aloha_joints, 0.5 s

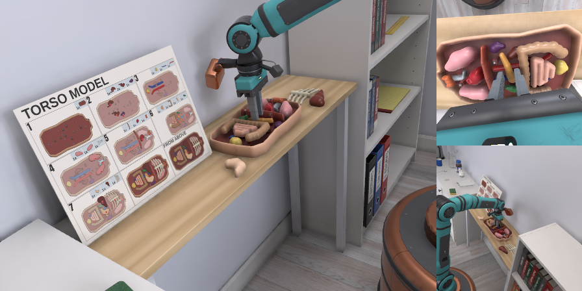R joints 1 4 112 -1 67 11, 653 -17 809, -5 -2 -100, 20 98 -3, 22. Camera 411 1032 1292, 29 -83 -47, -96 -26 -13
[0.020, 0.067, 1.949, -0.023, 1.168, 0.191, 0.20]

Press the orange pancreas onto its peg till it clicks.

[0.029, 0.061, 1.952, -0.005, 1.120, 0.228, 0.20]
